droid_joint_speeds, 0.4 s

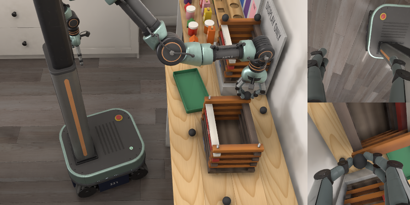R joints 27 31 60 27 -91 -157, 526 -500 980, 0 0 -100, -79 61 0, 19, tips 0 -18 145, 12 17 146, -12 19 146. L joints -41 8 68 13 -27 84, 1 300 677, 0 0 -100, 0 -100 0, 126, tips 0 75 145, 12 -74 147, -12 -74 147. Torso joints 916. Base. Camera -159 -1225 2044, 24 59 -77, 93 -36 1

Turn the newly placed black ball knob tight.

[0.00, 0.01, -0.02, 0.01, 0.00, 2.10, 0.97, 0.000, 0.000, 0.000, 0.000, 0.000, 0.000, 0.000, 0.000, 0.000, 0.00, 0.00, 0.00, 0.00, 0.00, 0.00, 0.00, 0.000, 0.000, 0.000, 0.000, 0.000, 0.000, 0.000, 0.000, 0.000, 0.000, 0.000, 0.000, 0.000]
